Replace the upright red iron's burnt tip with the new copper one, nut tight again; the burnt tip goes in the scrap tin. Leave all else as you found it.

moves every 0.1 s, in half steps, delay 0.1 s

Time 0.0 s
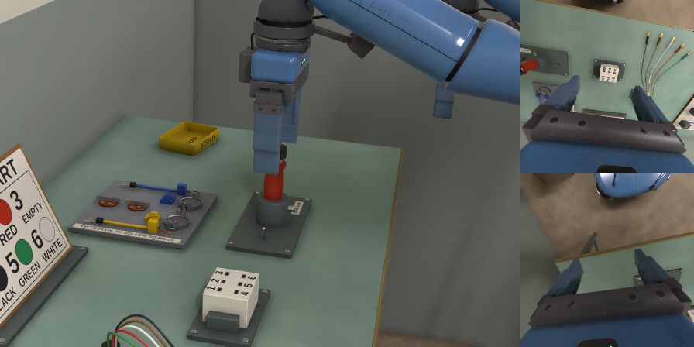C523 R581604571500600500476500403094e653567544 L509590475500600500476500403094e583554453

hold
B501498504
B503494515
B506488531
B510483545
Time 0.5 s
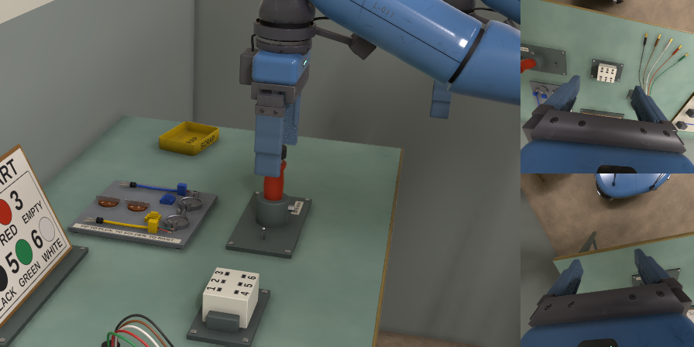C523 R577604569500600500481500402094e650567546 L510590470500600500481500402094e584554452

B513479556
B515476563
B516474569
B516473571
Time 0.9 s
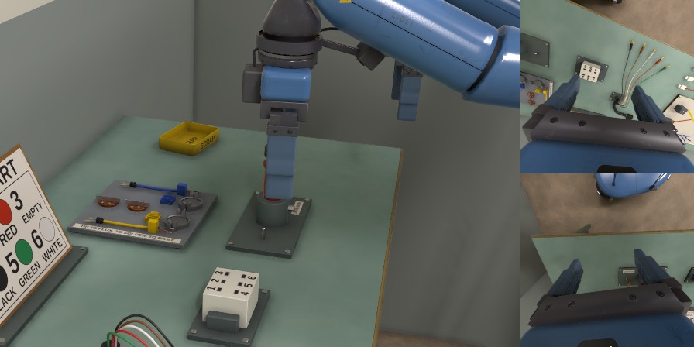C523 R558604564500600500500500400094e634567554 L511590454500600500500500400094e588554449

B515475569
B514477563
B512480554
B509484542
